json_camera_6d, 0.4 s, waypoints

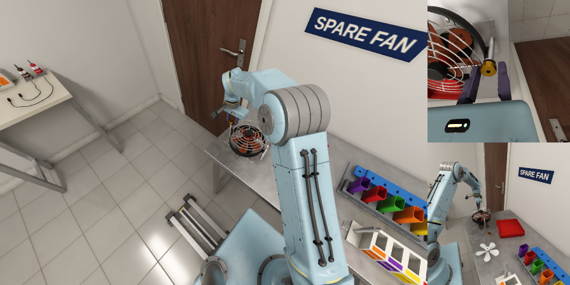R 73 -111 715, -1 56 83, -80 -50 33, 32. Camera 661, 0 -56 -83
{"arm": {"position": [0.073, -0.111, 0.715], "rotation": [-0.598, 0.660, -0.455, -0.801, -0.500, 0.328], "gripper": 0.032}}

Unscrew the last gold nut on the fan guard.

{"arm": {"position": [0.086, -0.115, 0.718], "rotation": [-1.000, -0.028, 0.005, 0.026, -0.829, 0.559], "gripper": 0.032}}
